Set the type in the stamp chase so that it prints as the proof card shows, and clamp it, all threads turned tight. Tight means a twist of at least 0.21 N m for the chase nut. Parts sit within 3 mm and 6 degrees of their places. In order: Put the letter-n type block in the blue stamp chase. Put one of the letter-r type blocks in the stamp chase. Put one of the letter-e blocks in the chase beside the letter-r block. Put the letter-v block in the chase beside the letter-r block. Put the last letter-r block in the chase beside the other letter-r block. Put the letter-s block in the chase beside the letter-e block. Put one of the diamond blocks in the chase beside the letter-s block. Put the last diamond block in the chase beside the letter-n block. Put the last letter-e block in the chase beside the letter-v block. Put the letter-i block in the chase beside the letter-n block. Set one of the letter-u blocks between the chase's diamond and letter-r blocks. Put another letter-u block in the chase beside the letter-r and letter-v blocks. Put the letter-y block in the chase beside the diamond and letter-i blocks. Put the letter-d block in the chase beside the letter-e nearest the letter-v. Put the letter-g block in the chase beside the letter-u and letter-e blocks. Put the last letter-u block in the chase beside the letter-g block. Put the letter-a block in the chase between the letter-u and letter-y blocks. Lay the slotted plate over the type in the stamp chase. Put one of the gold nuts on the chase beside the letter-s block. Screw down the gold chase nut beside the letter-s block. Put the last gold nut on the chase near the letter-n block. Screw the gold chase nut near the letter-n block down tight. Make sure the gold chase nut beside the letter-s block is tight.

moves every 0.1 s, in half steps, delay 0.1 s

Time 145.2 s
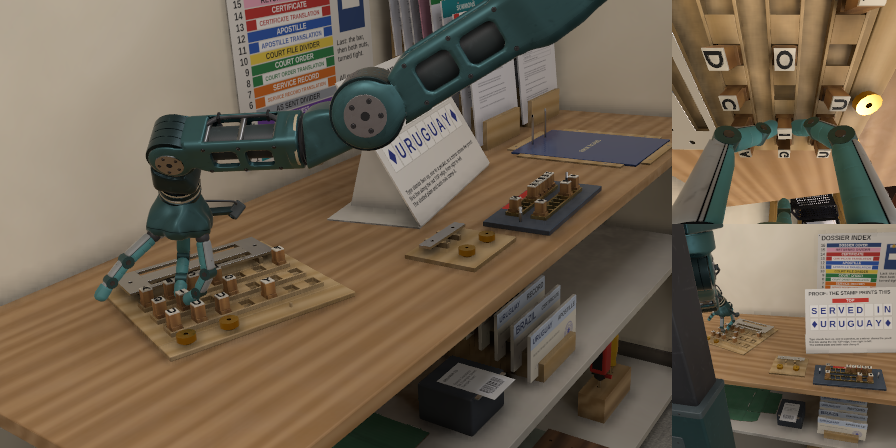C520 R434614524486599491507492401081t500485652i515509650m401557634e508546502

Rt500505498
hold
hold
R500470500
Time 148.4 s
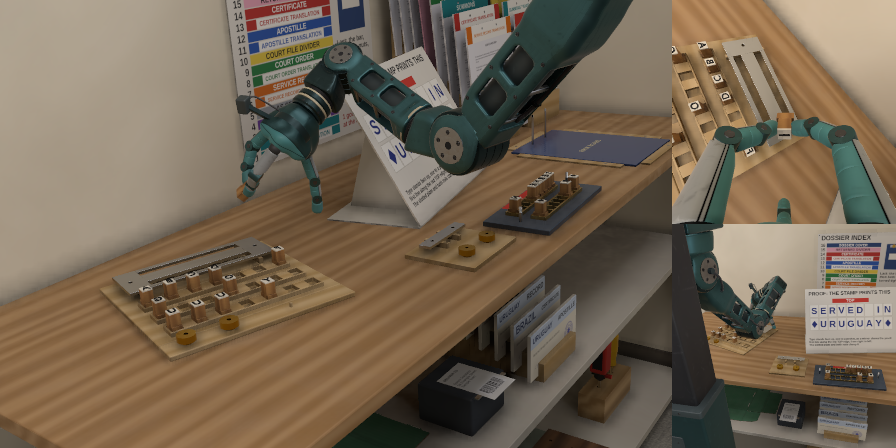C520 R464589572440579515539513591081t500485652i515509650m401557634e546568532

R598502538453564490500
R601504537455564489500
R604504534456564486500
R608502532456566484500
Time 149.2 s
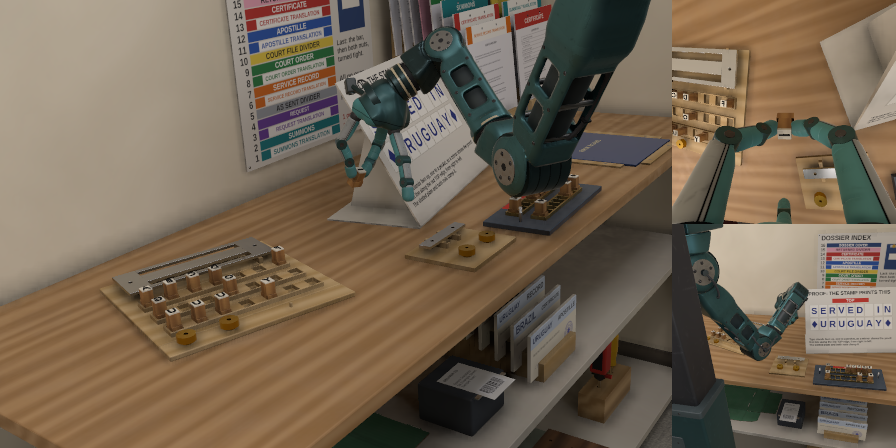C520 R510591585467594504594533503081t500485652i515509650m401557634e565576530

R615502528463568475500
R618504531463568475500
R621504534465568475500
R623504537468566476500
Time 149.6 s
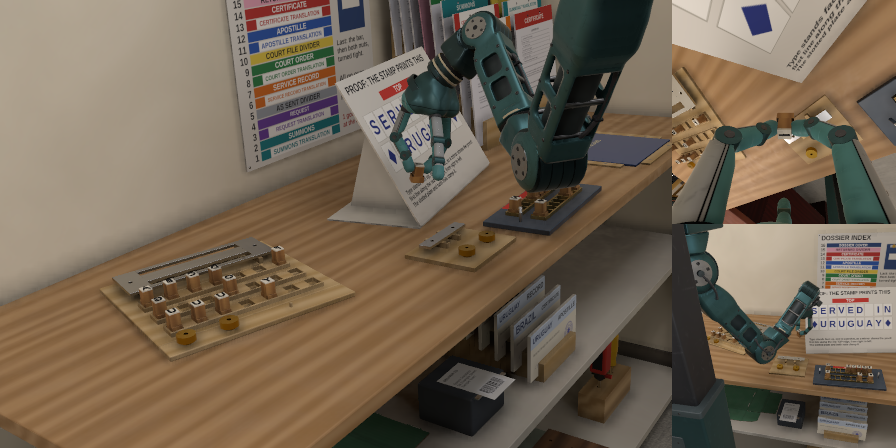C520 R532591590479597492589516457081t500485652i515509650m401557634e570575533

R622506542470562477500
R623508548473560478500
R616512548477554479500
R600526546482544481500
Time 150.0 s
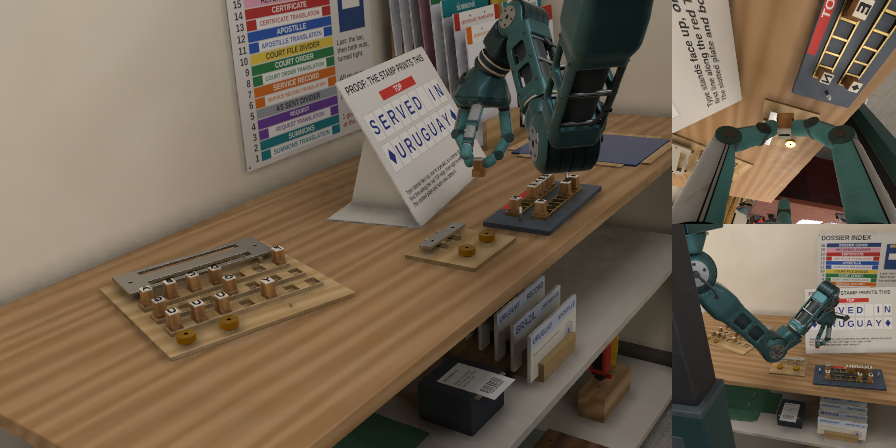C520 R561593599487596477557488419081t500485652i515509650m401557634e579570542

R580540538488534485500
R550548526492524490500
R526546514495516493500
R508530505
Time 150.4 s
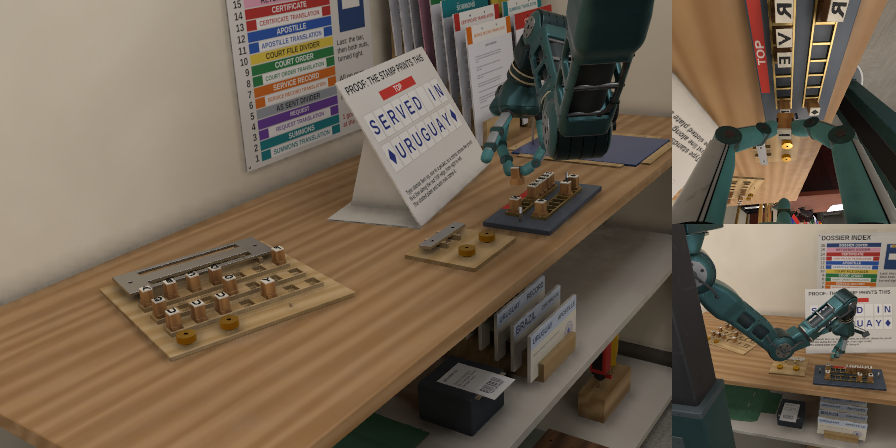C520 R573601604488595472540478411081t500485652i515509650m401557634e583568544

R503510501501502497500
R500500500
hold
R498502501
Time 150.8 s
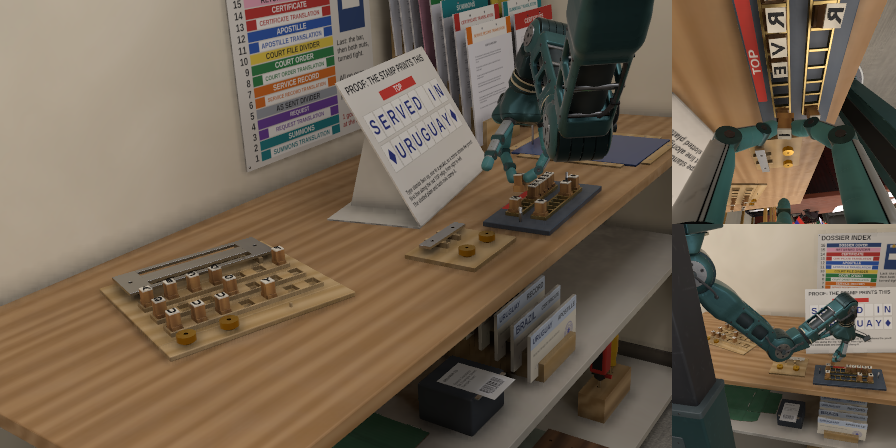C520 R574603604489595472538478410081t500485652i515509650m401557634e583569543

R499508503501500502500
R502516506500500504500
R503524503500500504500
R501526502
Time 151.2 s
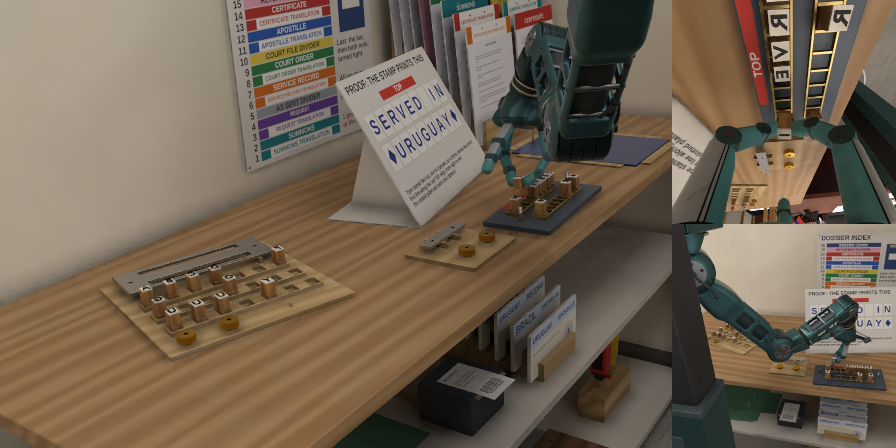C520 R574606605488595472538478410081t500485652i515509650m401557634e584569543

R499522498
R500516500
R500512500
R500508500
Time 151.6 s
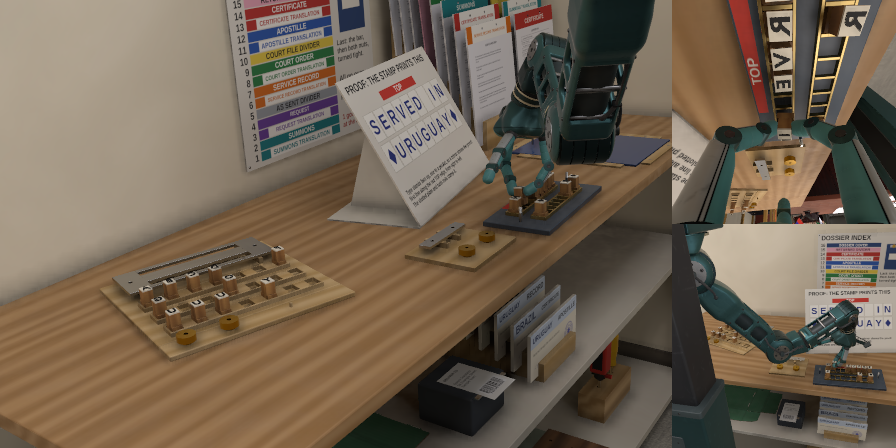C520 R574610605487595472539479410081t500485652i515509650m401557634e584570542

R499504503
R499502503
R498500505
hold
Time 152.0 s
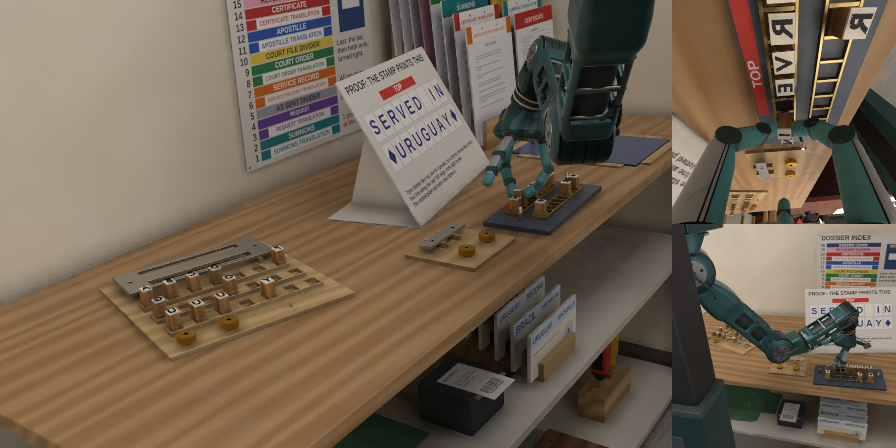C520 R574611605487595472539479410081t500485652i515509650m401557634e584570542

R500502500503500501500
R501506497505500502500
R502508493514500503500
R503508490521500505500
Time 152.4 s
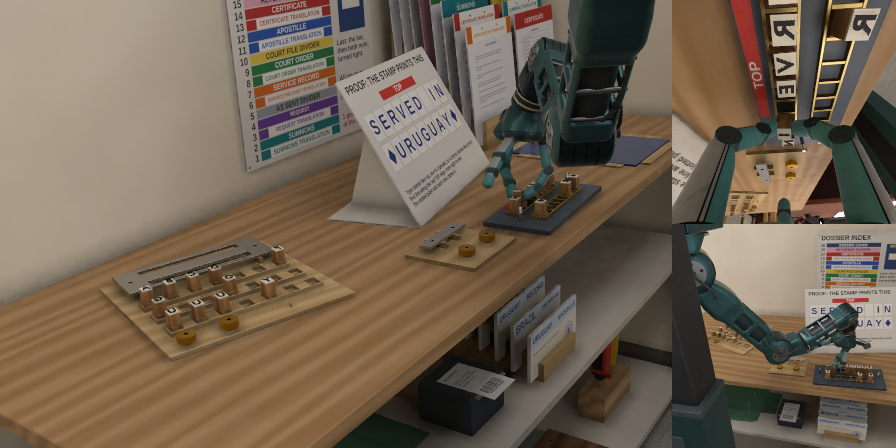C520 R574612606486596475539482410081t500485652i515508650m401557634e584570541

R502506489521500505500
R502504493516500503500
R501502497509500501500
hold
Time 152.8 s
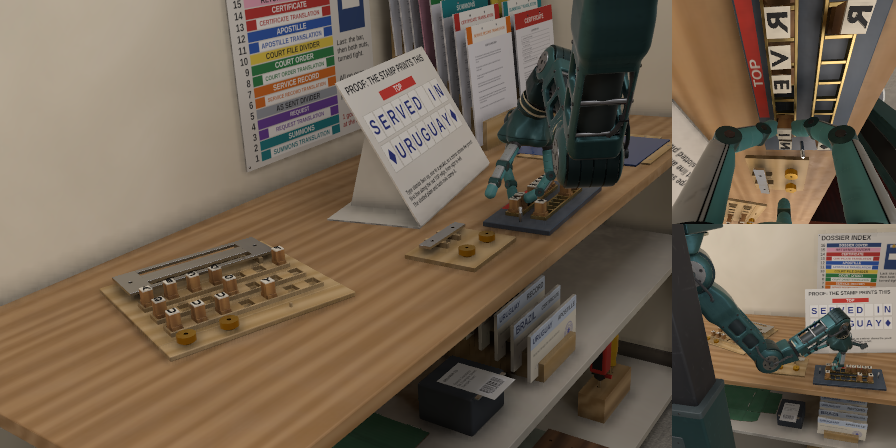C520 R574613604484598488539495408081t500485652i515508650m401557634e584576532

hold
hold
Rt500496499i503502499
hold
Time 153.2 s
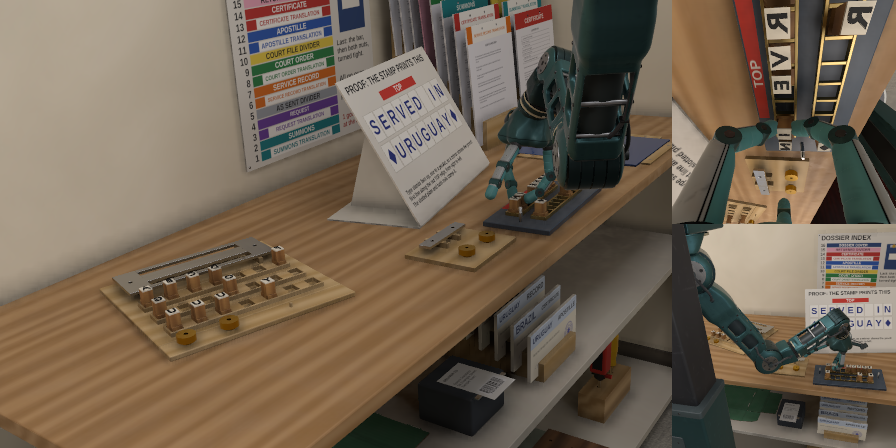C520 R574613604484598488539495408082t500484652i515509650m401557634e584576532

Rt500496499
Rt500495499i503502499
Rt500495501i504502502
Ri502501502
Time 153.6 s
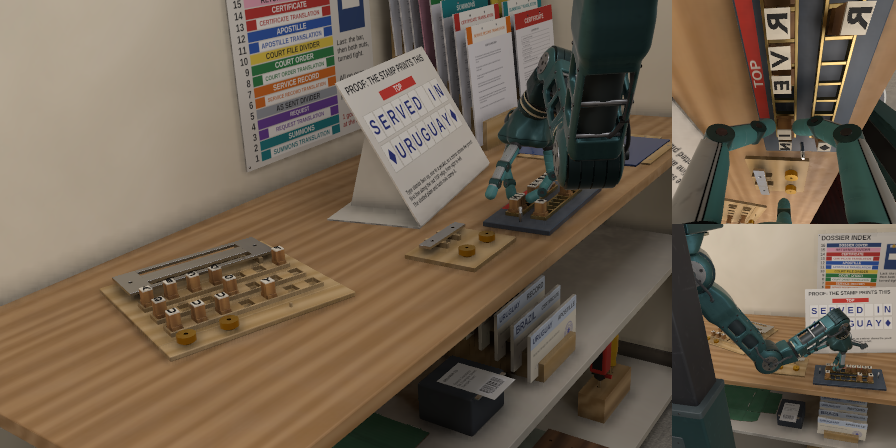C520 R574613604484598488539495408089t500478651i519511649m401557634e584576532

Ri499500501
Rt500500501i499499501
hold
Ri500500501
Ri501501501
Ri501501501
R500496500
R500472500
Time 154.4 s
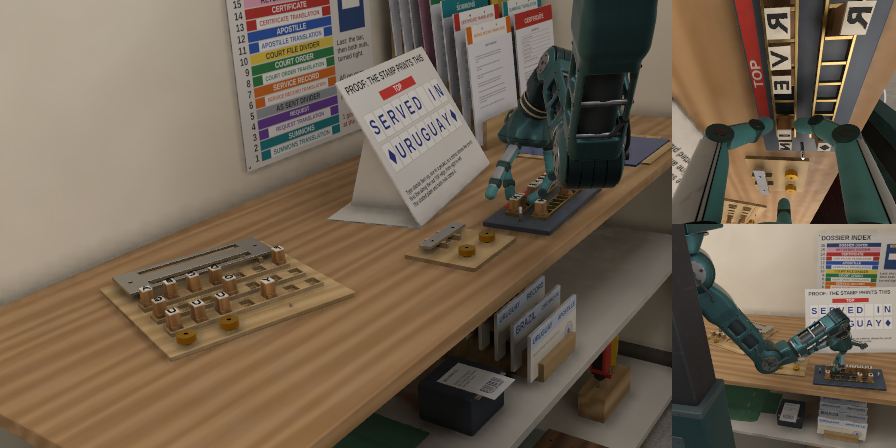C520 R574613604484598488539495408091t500476653i520512652m401557634e584576532

R492448496500498500500
R459448475507486502500
R420464453511470502500
R395482443518458502500
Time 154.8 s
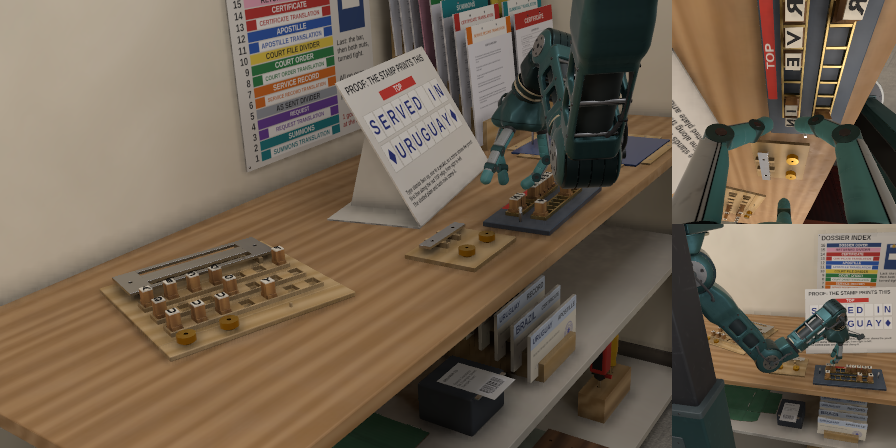C520 R569604601484598490545499411091t500476653i520512652m401557634e583576533

R384492447522452502500
R383500454523446504500
R381502461525442504500
R380502466524440502500
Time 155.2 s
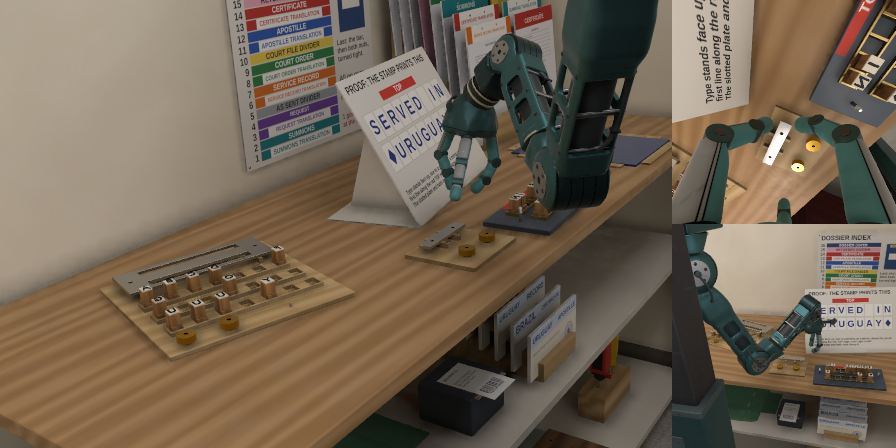C520 R545602592485599501574512433091t500476653i520512652m401557634e576580524

R379502466526440501500
R382502463526440501500
R382502459523440500500
R384500453522438496500
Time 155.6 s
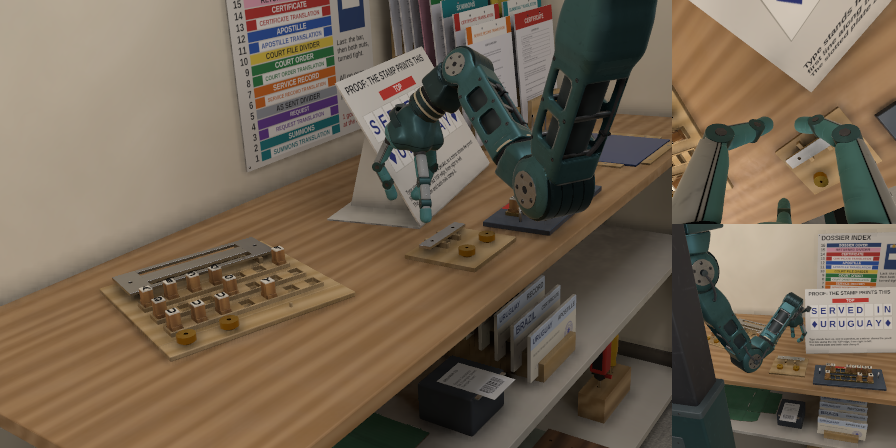C520 R519603585483598512595520474091t500476653i520512652m401557634e569581520

R388500446521438494500
R393500437521438492500
R399500429517436489500
R406500420516434486500
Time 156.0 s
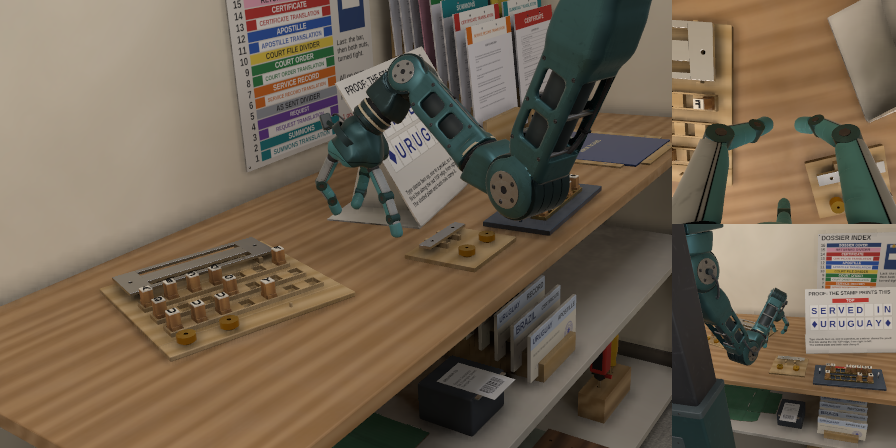C520 R496603574482596519597514521091t500476653i520512652m401557634e560580519

R413500411515434484500
R421500403514434480500
R426500399511432477500
R431498395510432475500
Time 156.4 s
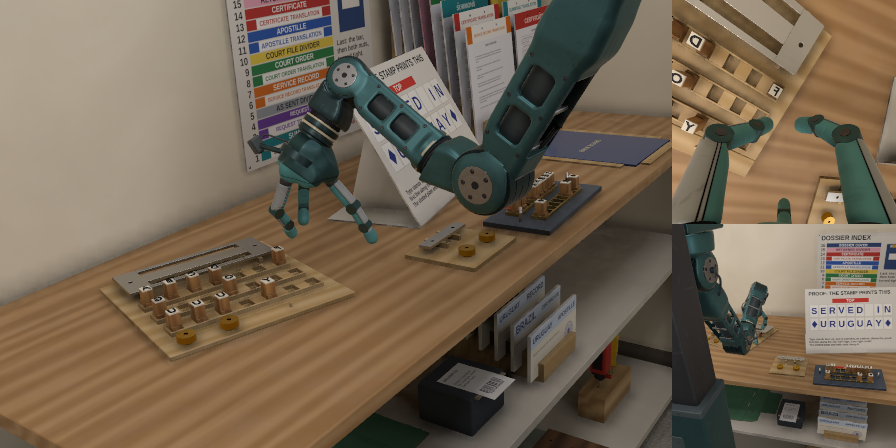C520 R476603553487597522572494569091t500476653i520512652m401557634e544575517

R435500394508432471500
R432500393508434469500
R428500399508436469500
R422500405507442474500
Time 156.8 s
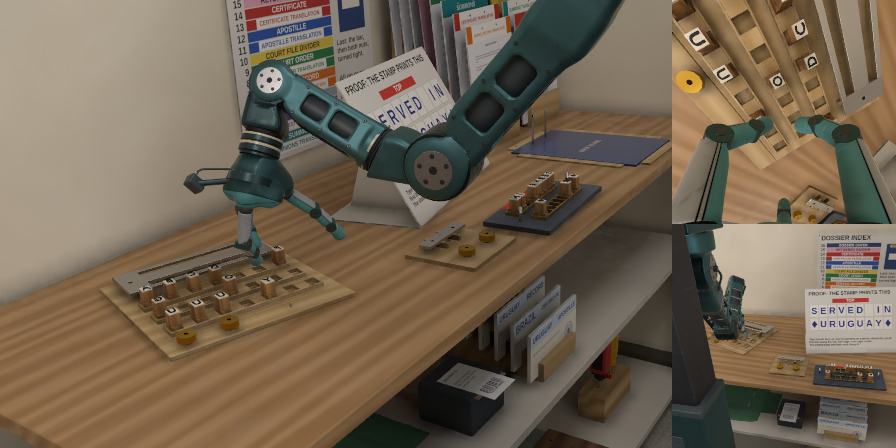C520 R463603534496597523535480592091t500476653i520512652m401557634e531568513

R423502413504452477500
R434506431503464484500
R448510453500476489500
R466512472500486494500
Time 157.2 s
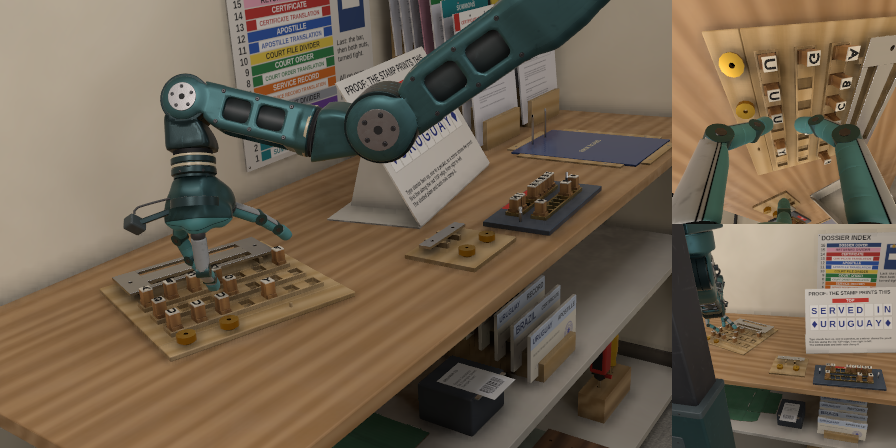C520 R448604518503596527500473596091t500476653i520512652m401557634e512552506

R479512484499492498500
R491510493500496500500
R497504497
hold
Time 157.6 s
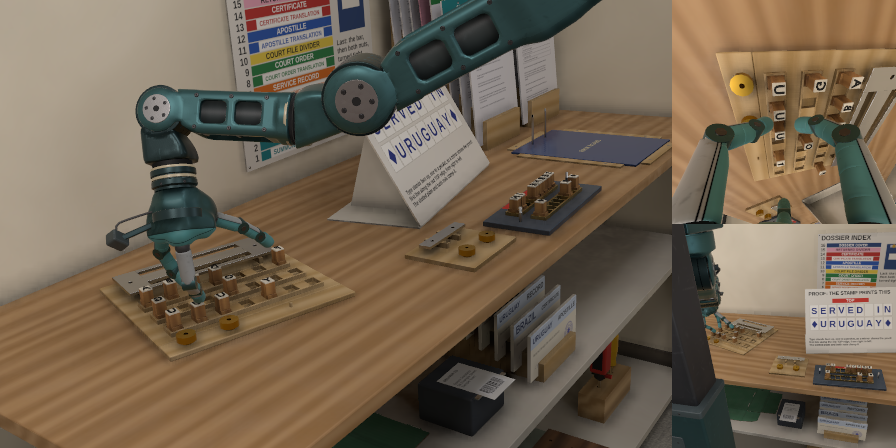C520 R444606515503596527495473596091t500476653i520512652m401557634e506542504

hold
R500508500
R499518498
R499526498
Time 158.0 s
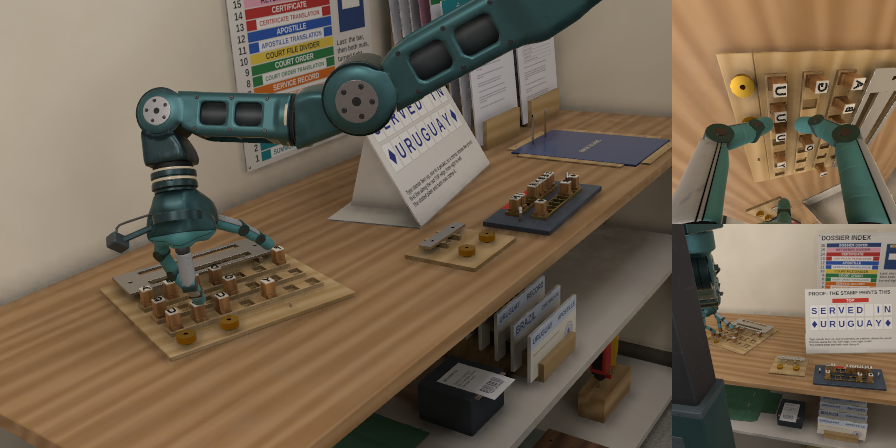C520 R444607515503596527495474596091t500476653i520512652m401557634e506542504

R500528500
R500524500
R500518500
R500512500
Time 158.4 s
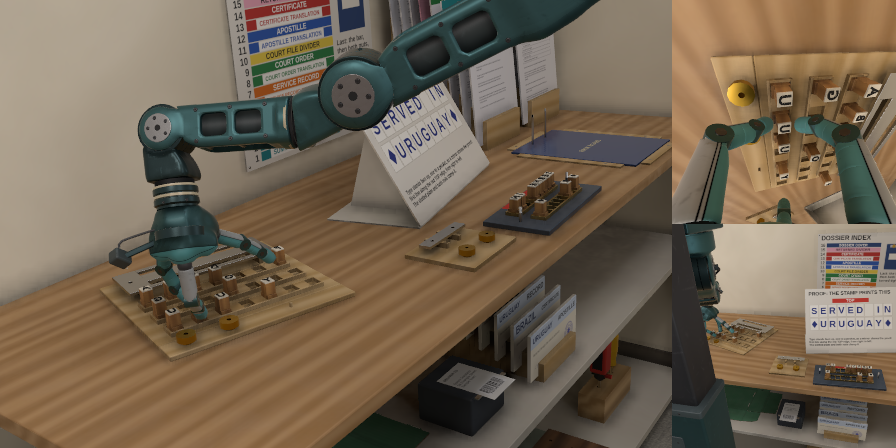C520 R444613514503596527495474596091t500476653i520512652m401557634e505540504

R500506500
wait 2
R500500500
hold
Rt500504501i497498500
Rt500507499i493496497
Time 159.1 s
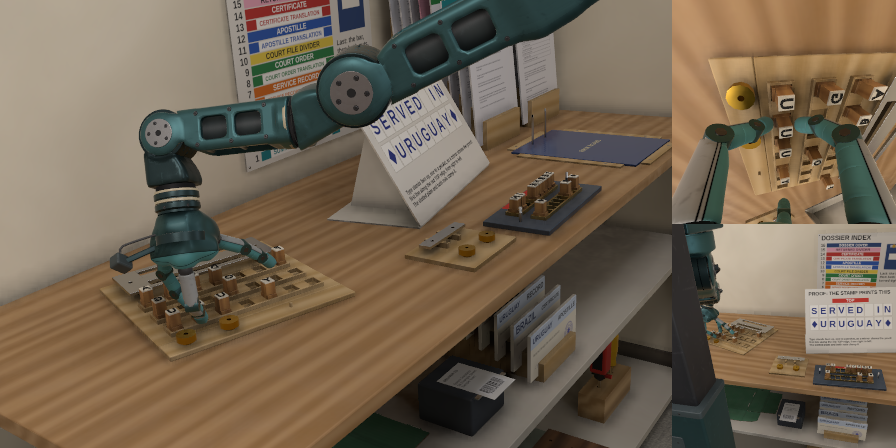C520 R444614514503596527495474596091t500476653i520512652m401557634e505539504

Rt500508498
Rt500509497i493496497
Rt500508497i493496496
hold
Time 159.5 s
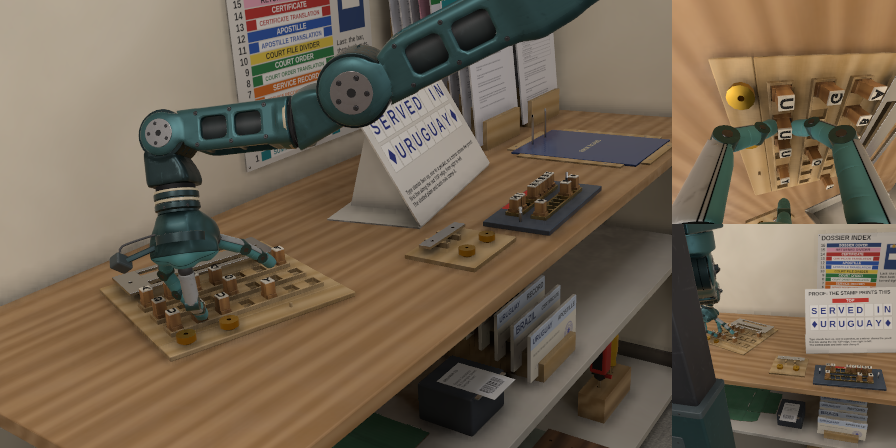C520 R444614514503596527495474596082t500484652i515509650m401557634e505539504

Rt500506498
hold
hold
hold
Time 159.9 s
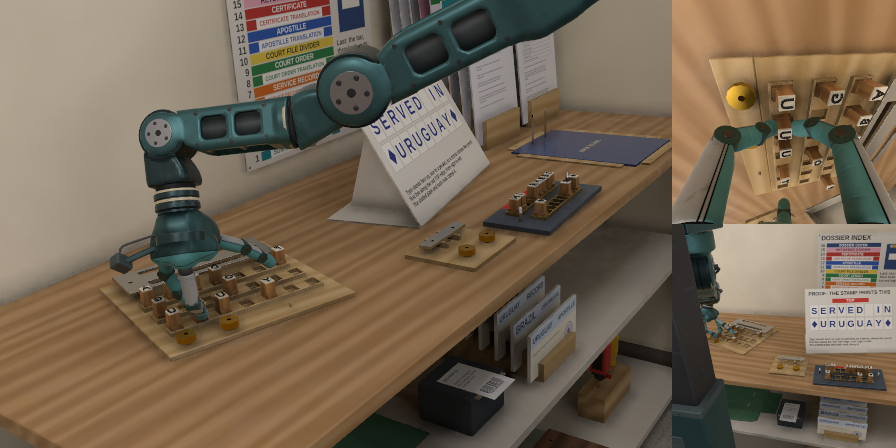C520 R444614514503596526495474596082t500484652i515509650m401557634e505539504

R498496501
R498484501e498482501
R500468500e500466500
R500452500e502456499
R502444499e504460499
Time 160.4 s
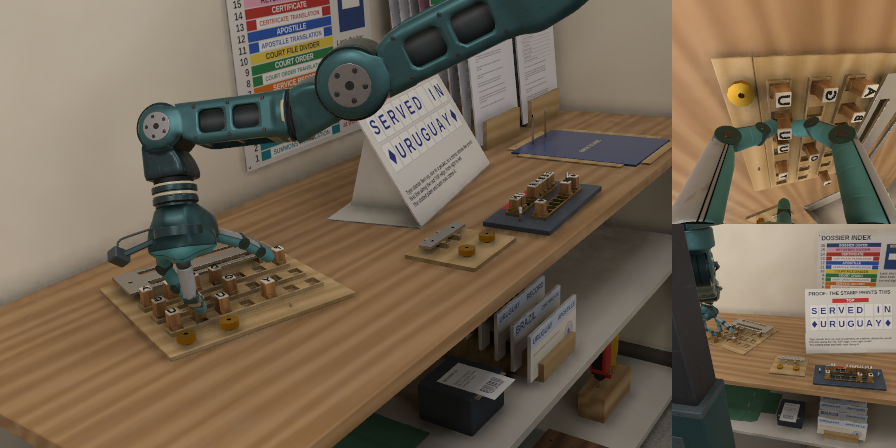C520 R443610514503596527495474596081t500484652i514508649m401557634e504536504

R502444499e504462500
R502450499e502458499
R503456501e500454500
R500456500e498450501
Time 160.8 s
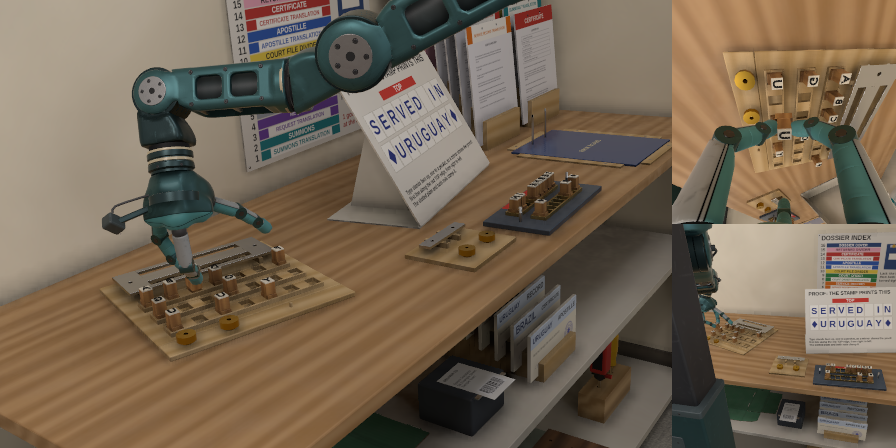C520 R444599514503596527495474596081t500484652i514508649m401557634e505527504

R500462500e496446501
R500476500e494454500
Re496478501
hold
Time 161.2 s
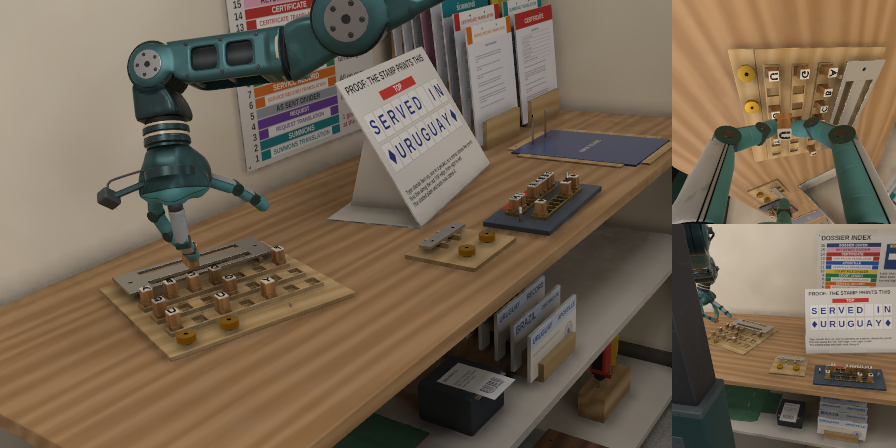C520 R444591514503596527495474596081t500484652i514508649m401557634e504517504

hold
hold
hold
R494482524503500503500
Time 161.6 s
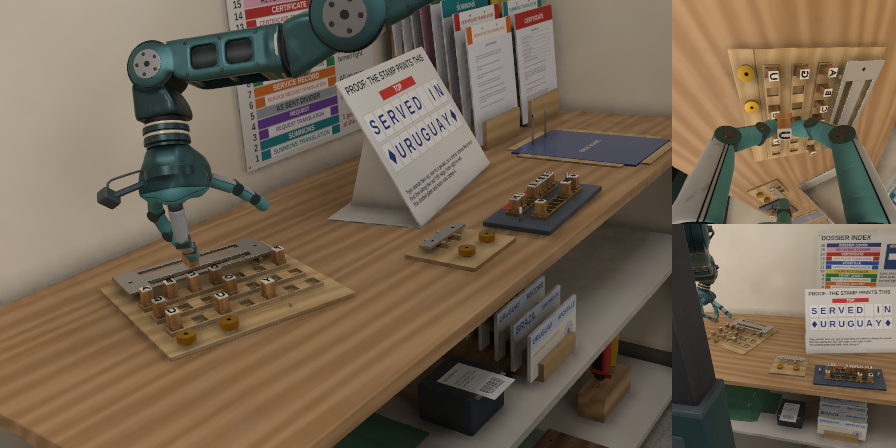C520 R444592514503596527495474596081t500484652i514508649m401557634e504516504

R485466552507502508500
R480452584511504513500
R479444604516506515500
R482438613519508516500
